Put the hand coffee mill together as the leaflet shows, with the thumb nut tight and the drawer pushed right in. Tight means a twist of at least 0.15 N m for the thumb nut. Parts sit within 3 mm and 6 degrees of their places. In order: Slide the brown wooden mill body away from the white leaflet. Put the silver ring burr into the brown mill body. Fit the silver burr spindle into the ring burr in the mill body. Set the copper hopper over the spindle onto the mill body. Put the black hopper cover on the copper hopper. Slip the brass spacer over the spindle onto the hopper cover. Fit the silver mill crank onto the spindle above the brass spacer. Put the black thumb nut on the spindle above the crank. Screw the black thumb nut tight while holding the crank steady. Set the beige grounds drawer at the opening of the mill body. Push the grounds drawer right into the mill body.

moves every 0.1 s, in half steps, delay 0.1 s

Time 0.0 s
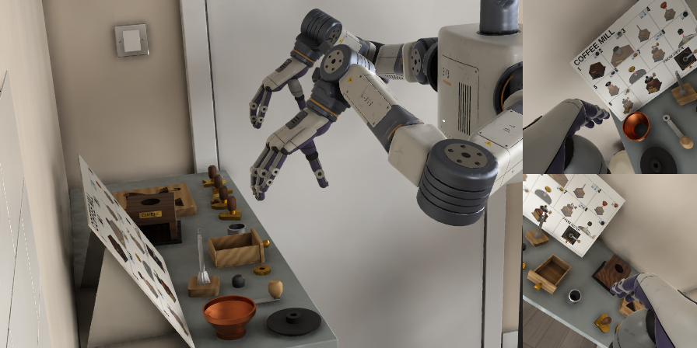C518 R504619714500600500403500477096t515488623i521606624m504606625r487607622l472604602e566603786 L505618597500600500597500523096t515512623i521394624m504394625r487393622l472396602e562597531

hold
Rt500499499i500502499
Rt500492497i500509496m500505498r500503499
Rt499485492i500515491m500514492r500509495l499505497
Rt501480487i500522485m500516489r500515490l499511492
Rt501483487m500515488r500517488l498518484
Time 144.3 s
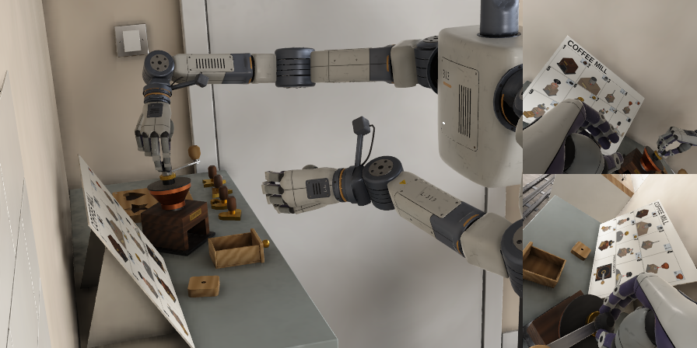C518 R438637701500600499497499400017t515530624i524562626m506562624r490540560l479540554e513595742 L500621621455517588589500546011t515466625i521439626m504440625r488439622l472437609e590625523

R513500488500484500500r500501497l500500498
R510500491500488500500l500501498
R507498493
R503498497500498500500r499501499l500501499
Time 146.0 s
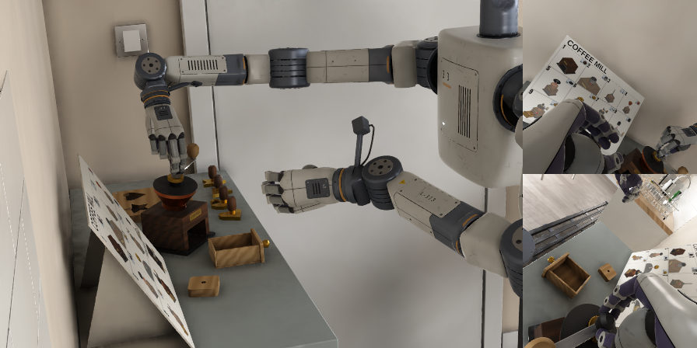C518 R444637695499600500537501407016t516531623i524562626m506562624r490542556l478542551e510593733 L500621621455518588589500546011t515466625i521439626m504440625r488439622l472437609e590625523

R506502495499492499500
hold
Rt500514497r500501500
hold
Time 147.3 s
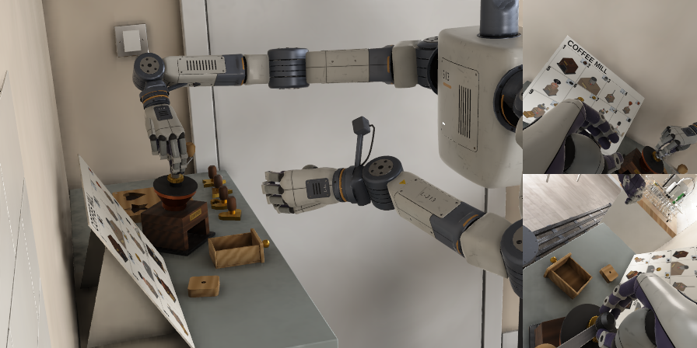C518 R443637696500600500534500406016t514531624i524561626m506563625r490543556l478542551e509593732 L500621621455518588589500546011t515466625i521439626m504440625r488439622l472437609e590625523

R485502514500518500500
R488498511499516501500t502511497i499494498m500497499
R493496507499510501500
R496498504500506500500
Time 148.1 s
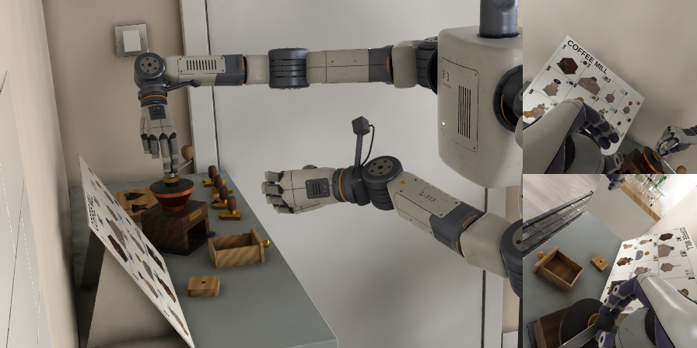C518 R440637699500600500521500402017t514530624i524561625m506562624r490543556l478542551e510593733 L500621621455518588589500546011t515466625i521439626m504440625r488439622l472437609e590625523

hold
R500498500500502500500
R500498500500504500500t502513496
R500500500500506500500
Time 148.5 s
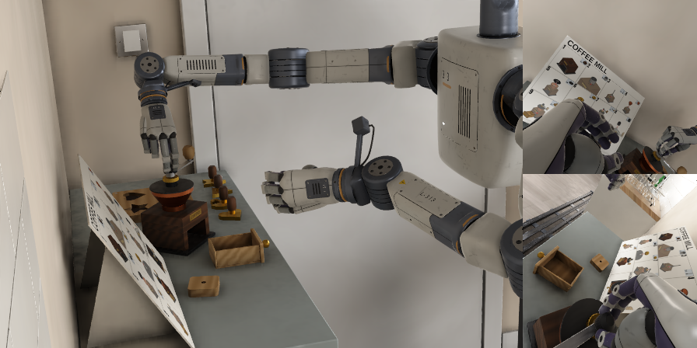C518 R440637699500600500521500402016t515530624i525561625m506562624r490543556l478542551e510593734 L500621621455518588589500546011t515466625i521439626m504440625r488439622l472437609e590625523

R500500500500508500500
hold
R501498501501504501500
hold
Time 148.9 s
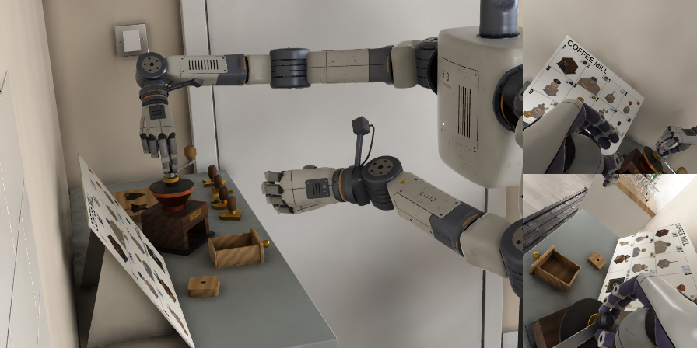C518 R440637699500600500517500401016t515530624i525561625m506562625r490543556l478542551e511594736 L500621621455518588589500546011t515466625i521439626m504440625r488439622l472437609e590625523

R500498500500502500500
hold
hold
Rt501512497
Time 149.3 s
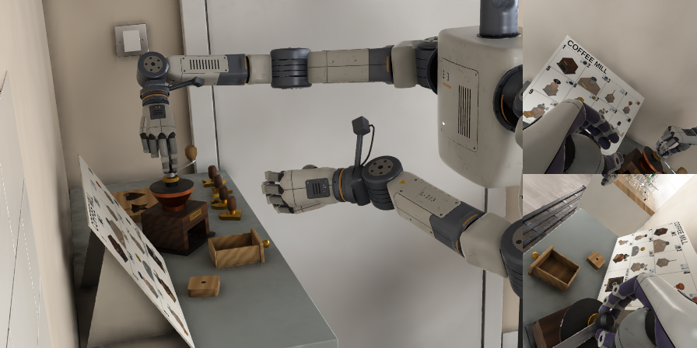C518 R440637699500600500515500401016t515530624i525561625m506562625r490543556l478542551e511594736 L500621621455518588589500546011t515466625i521439626m504440625r488439622l472437609e590625523

Rt501506499i499496499m500498499
R501496499t500499500i500501500m500501500
Rt500498500i500503500m500503500
R500496500t500496500i500505500m500505500
Rt500492499i500511499m500509500r500499502l500499502
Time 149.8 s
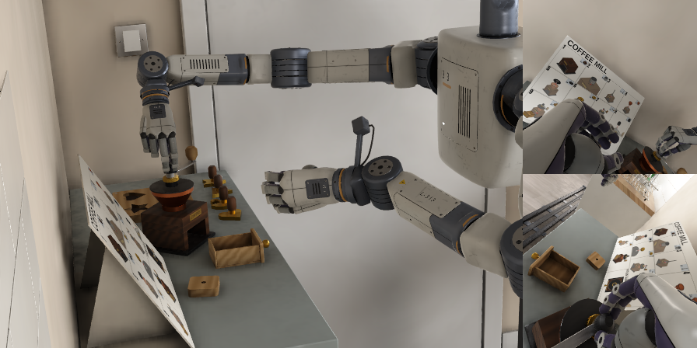C518 R440636699500600500515500401023t515527624i525564626m506565625r490543556l478542551e511594737 L500621621455518588589500546011t515466625i521439626m504440625r488439622l472437609e590625523

Rt500492500i499509500m500507501r500497504l500499503
Rt500496500i499505500r500498506l501498506
Rr500499504l500499503
Rl501498503
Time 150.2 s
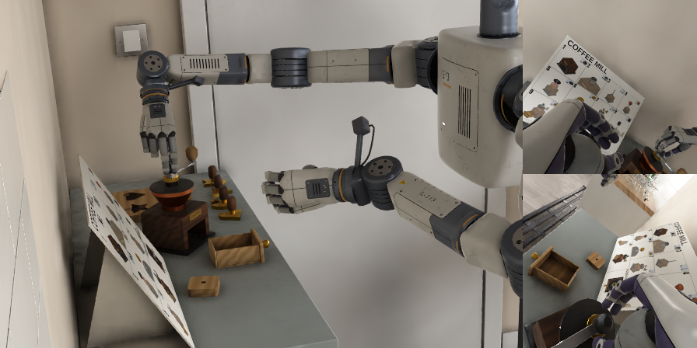C518 R440636699500600500515500401037t515521624i524572625m506572625r490540562l478540556e511594737 L500621621455518588589500546011t515466625i521439626m504440625r488439622l472437609e590625523

Rr500500502l501499503
R501502501t500512500i500488500m500488500r500500504l501499504
R504504504500498500500
Rt500512500i500488500m500489500l500500501
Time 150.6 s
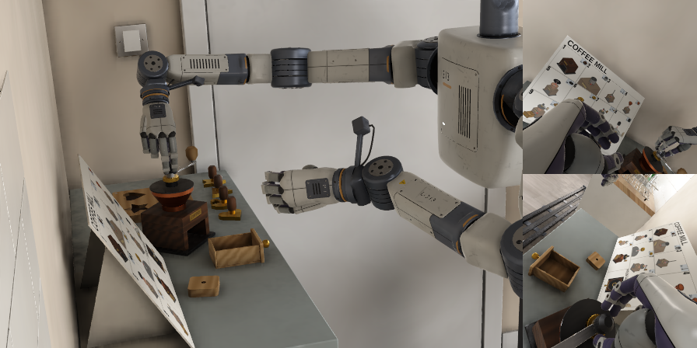C518 R440637699500600500516500401020t515529625i524564626m506564626r490540565l479539560e511594737 L500621621455517588589500546011t515466625i521439626m504440625r488439622l472437609e590625523

R503502503500500500500t500499500i500497500m500498500
R501502501500502500500t501506498i499497499m500496498r500500499l500500499
Rt501513495i498495497m500494496r500500497l500500497
Rt502519494i498493497m499492496l501500497
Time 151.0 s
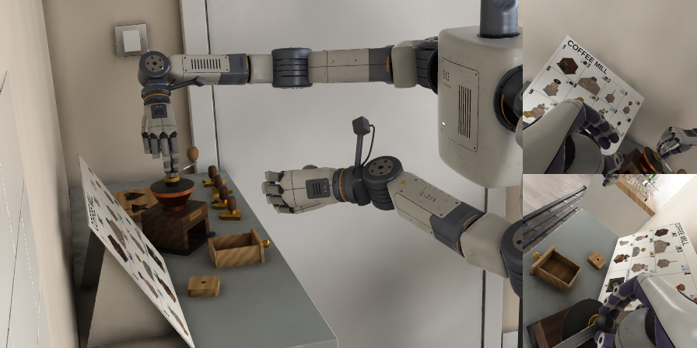C518 R440637699500600500515500401017t515529624i524561625m506562625r490540565l479539559e512594738 L500621621455517588589500546011t515466625i521439626m504440625r488439622l472437609e590625523

Rt502517495r500500497
R500498500500498500500t501511497i499496499m500495498r500500497l501501497
R500498500500494500500
R499500499500490500500t500510497r500500497l500500498
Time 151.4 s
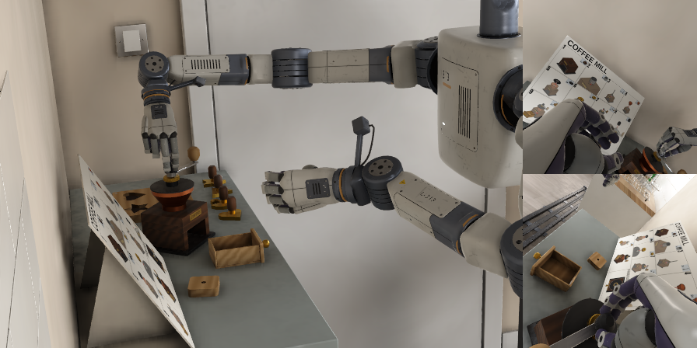C518 R440637700500600500517500401017t516530624i523562625m506562625r490540561l479540555e511594737 L500621621455518588589500546011t515466625i521439626m504440625r488439622l472437609e590625523

R499500499500488500500i500495498m500494498r500500497l500500498
R500498497500490500500
R500498500500492500500
Rr500501498l500501498
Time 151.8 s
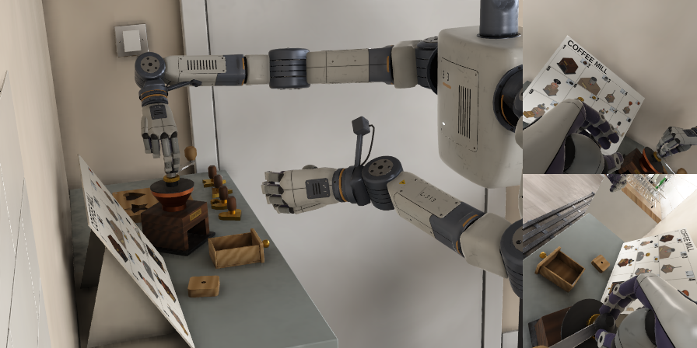C518 R440637699500600499524499403017t515530624i524561625m506562625r490540558l479540553e510593733 L500621621455518588589500546011t515466625i521439626m504440625r488439622l472437609e590625523

R500500500501498501500
hold
Rr499501499l500501499
hold
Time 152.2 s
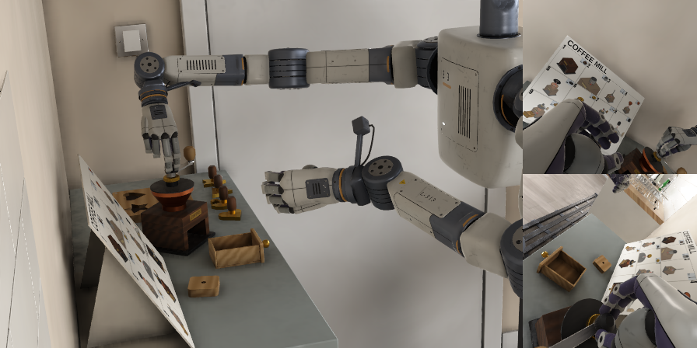C518 R440637699500600500525500403017t515530624i524561625m506562625r490542556l478541551e510593733 L500621621455518588589500546011t515466625i521439626m504440625r488439622l472437609e590625523

hold
R499498499i499496499r500502500
R499498499500502500500
R500500497500504500500
R500500497500504500500
hold
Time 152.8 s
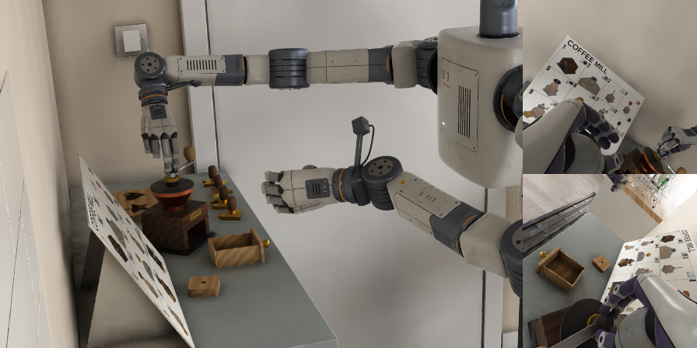C518 R440637699500600500523500403017t515530624i524562625m506562625r490543556l478542551e510594734 L500621621455518588589500546011t515466625i521439626m504440625r488439622l472437609e590625523

hold
R499498499
hold
hold
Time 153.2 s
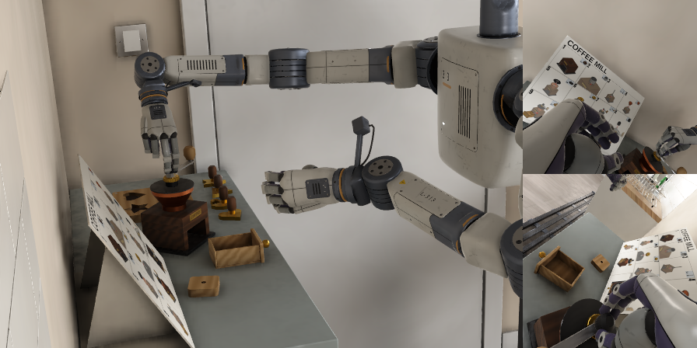C518 R440637699500600500523500403017t515530624i524562625m506562625r490543556l478542551e510594733 L500621621455518588589500546011t515466625i521439626m504440625r488439622l472437609e590625523

R500500500500502500500
hold
hold
R500498500t500505499i499498500m500497499
R500496500t501500500i500499500m500499500
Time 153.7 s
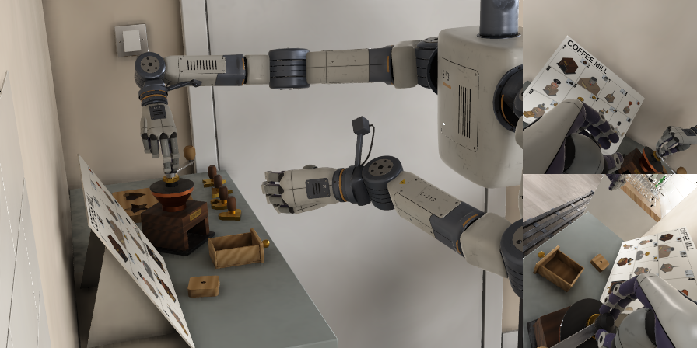C518 R440637699500600500522500402017t515530624i524562625m506562625r490543556l478542551e510594734 L500621621455518588589500546011t515466625i521439626m504440625r488439622l472437609e590625523

Rt500498500i500502500m500502500
Rt500496500i500504500m500504500
Rt499492500i500510500m500510500r500499502l500499501
Rt499492500r500498506l501498505
